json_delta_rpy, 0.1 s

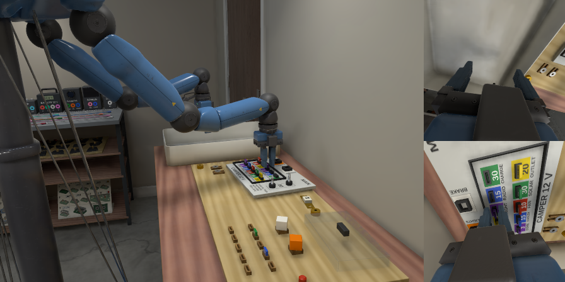R 622 -340 56, 0 0 -100, -90 44 0, 19. L 616 20 134, 0 0 -100, -34 -94 0, 94. Base. Camera -293 -1116 497, 62 74 -28, 76 -65 -4

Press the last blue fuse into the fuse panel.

{"right": {"position": {"x": -8.5, "y": -8.0, "z": 10.2}, "rotation": {"roll": -0.2, "pitch": -0.5, "yaw": 0.0}}}
